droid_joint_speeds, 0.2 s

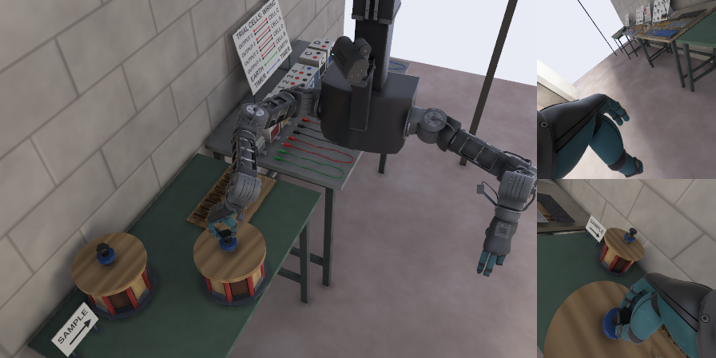R joints 110 17 -108 46 83 -102 101, 697 -256 242, -2 13 -99, 20 -97 -13, 29, tips 15 24 124, 24 68 126, 6 68 125, -10 41 58. L joints 66 70 -31 92 74 -92 9, 547 488 283, -3 2 -100, -100 4 3, 71, tips 15 -4 124, 24 -90 125, 6 -89 125, -10 -41 66. Torso joints 228. Base. Camera 1488 306 1434, -63 -32 -71, -39 92 -6

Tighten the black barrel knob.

[-0.23, -0.65, 0.00, -1.26, -0.02, -0.46, 0.44, 0.85, 0.000, 0.000, 0.000, 0.000, 0.000, 0.000, 0.000, 0.000, 0.000, 0.000, 0.000, 0.000, -0.01, 0.01, 0.00, 0.01, 0.00, 0.00, 0.00, 0.27, 0.000, 0.000, 0.000, 0.000, 0.000, 0.000, 0.000, 0.000, 0.000, 0.000, 0.000, 0.000, 0.000, 0.000, 0.000, 0.00]
